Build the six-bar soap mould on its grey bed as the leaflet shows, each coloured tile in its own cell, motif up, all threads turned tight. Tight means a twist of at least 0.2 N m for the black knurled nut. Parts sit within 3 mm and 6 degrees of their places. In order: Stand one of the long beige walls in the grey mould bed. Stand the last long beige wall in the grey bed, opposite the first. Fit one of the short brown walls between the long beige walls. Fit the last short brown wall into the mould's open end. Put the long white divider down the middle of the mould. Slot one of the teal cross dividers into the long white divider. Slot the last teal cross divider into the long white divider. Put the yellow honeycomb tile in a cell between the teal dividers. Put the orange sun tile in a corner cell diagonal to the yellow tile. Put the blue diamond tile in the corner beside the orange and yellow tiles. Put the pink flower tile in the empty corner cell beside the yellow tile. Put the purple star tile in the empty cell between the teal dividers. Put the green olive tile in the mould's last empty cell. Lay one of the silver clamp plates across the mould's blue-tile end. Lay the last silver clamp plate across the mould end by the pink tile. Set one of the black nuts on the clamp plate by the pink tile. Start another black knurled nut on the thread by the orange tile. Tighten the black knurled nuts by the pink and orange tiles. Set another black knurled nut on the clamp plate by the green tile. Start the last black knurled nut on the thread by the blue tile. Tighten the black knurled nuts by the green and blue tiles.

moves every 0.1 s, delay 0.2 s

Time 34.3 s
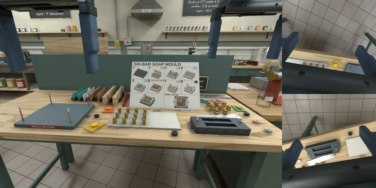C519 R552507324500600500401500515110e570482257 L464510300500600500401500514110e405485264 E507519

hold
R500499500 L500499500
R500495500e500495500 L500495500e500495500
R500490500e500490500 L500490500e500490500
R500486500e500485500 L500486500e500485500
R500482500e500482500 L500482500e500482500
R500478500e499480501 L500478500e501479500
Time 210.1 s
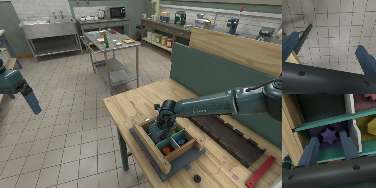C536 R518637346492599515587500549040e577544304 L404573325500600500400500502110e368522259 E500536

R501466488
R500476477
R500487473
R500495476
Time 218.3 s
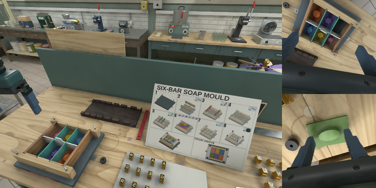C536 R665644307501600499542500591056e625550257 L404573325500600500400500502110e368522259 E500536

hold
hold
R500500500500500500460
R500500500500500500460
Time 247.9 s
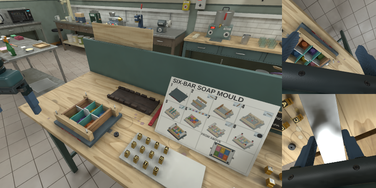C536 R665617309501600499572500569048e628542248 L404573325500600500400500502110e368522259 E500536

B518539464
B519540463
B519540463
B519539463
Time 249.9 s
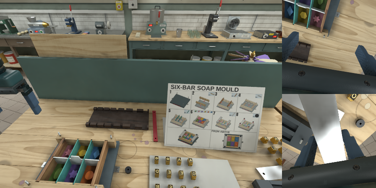C536 R665617309501600499572500569048e628542248 L404573325500600500400500502110e368522259 E500536

B505511490
B504508492
B503506494
hold
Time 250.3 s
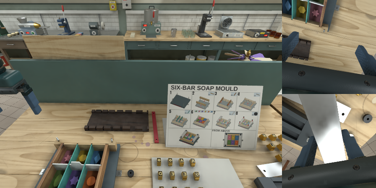C536 R665617309501600499572500569048e628542248 L404573325500600500400500502110e368522259 E500536

hold
hold
hold
hold
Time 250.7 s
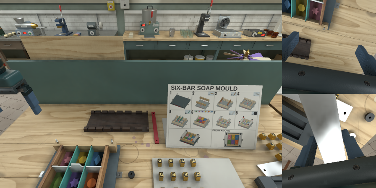C536 R665617309501600499572500569048e628542248 L404573325500600500400500502110e368522259 E500536

R498498500
R493497500500498500500
R486497500500495500500
R474497500500491500500
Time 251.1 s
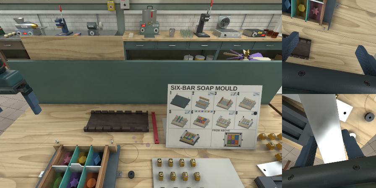C536 R665617309501600499572500569048e628542248 L404573325500600500400500502110e368522259 E500536

R461498499500487500500
R448499499500483501500
R440499499500480501500
R436499500500478501500
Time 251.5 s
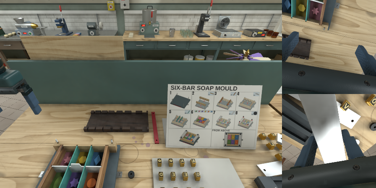C536 R654617310501600499563500578048e629542242 L404573325500600500400500502110e368522259 E500536

R435499499500478500500
R434499500500478500500
R434500499499478501500
R434500500499478501500
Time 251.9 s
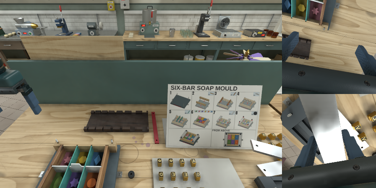C536 R628617310501600500535500594048e629542238 L404573325500600500400500502110e368522259 E500536

R434500500500478501500e495493525
R434500500500478501500
R436499500500478501500
R435500499499478501500
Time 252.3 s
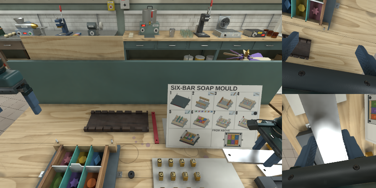C536 R599617311501600499503501600048e628541245 L404573325500600500400500502110e368522259 E500536

R434499499500478500500
R434499500500478500500e475493549
R434499500500478501500e469493550
R435499500500478501500e464496549
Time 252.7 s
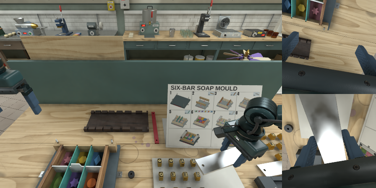C536 R571617311501600499471501596048e623539263 L404573325500600500400500502110e368522259 E500536

R434499500500478501500e458498548
R435499500500478501500e453499545
R435499500500478501500
R435500500500478500500
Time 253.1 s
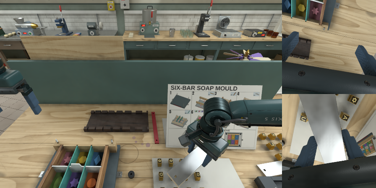C536 R543617312501600500441501581048e607537284 L404573325500600500400500502110e368522259 E500536

R435499500500478500500
R434499500500478501500
R434499500500478501500
R435499500500478501500e438504514
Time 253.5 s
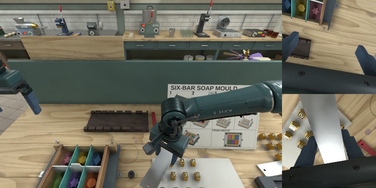C536 R515618312501600499418501557048e584538301 L404573325500600500400500502110e368522259 E500536

R436499500500478501500e439503508
R439501500500480501500
R446504500500482501500
R457506501501486501500
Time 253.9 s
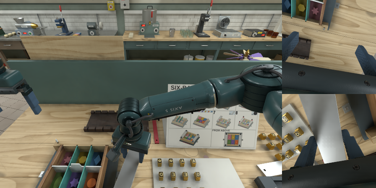C536 R486617313500600499404500527048e558540307 L404573325500600500400500502110e368522259 E500536

R469507501501490501500
R483507501500494500500
R494506501500497500500
R499503501
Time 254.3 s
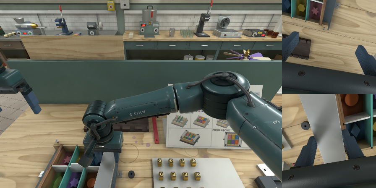C536 R467620313500600499400500505048e539544306 L404572325500600500400500502110e368521259 E500536

hold
hold
hold
R501499502
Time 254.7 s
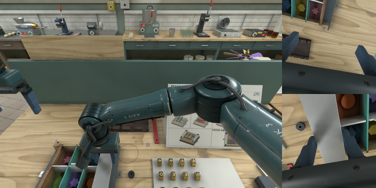C536 R465622313500600500400500503048e537546306 L404572325500600500400500502110e368521259 E500536

R501499503
R500500505
R500501506
R500502505
R500504503500500499500
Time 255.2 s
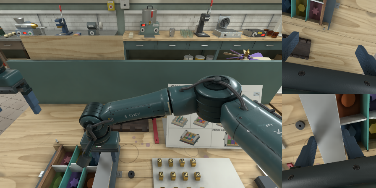C536 R465622314500600500400500503048e537546306 L404572325500600500400500502110e368521259 E500536

R500507501
R500510500
R501513500
R501514500
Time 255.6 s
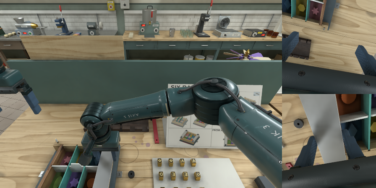C536 R465624316501600499400501503048e536547306 L404572325500600500400500502110e368521259 E500536

R500510500
R500506500
hold
R500500500
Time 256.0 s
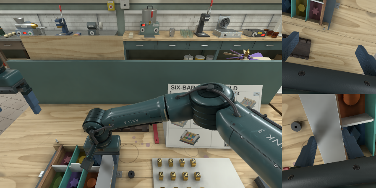C536 R466630316501600499400501503048e535550305 L404572325500600500400500502110e368521259 E500536

hold
hold
R500500500500500500511
hold
hold
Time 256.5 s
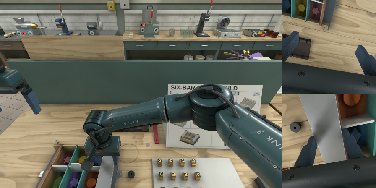C536 R466630316501600499400501503048e535551305 L404572325500600500400500502110e368521259 E500536

hold
R500498500
R500493500
R502487500500501500500
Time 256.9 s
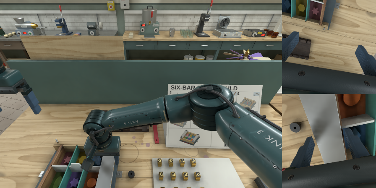C536 R465630316501600499400501503059e535551305 L404572325500600500400500502110e368521259 E500536

R505481500
R513478500500503500497
R524478500500505500500
R538483501500508500500
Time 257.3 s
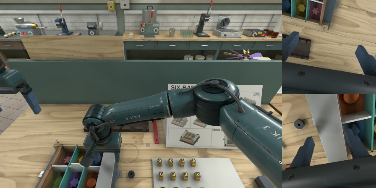C536 R467624316500600500400500504058e537548306 L404572325500600500400500502110e368522259 E500536

R550490502500511500500
R559496502500513500500
R563499502500513500500
R565501502499514499500
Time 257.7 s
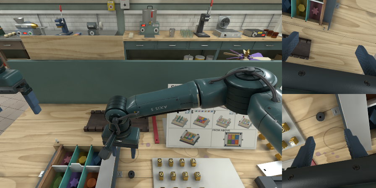C536 R485618316500600500402500518056e553542308 L404572325500600500400500502110e368522259 E500536

R566501502499514499500e559492485
R566500502500514499500e557491479
R566500502500514500500e557494474
R565501502499514500500
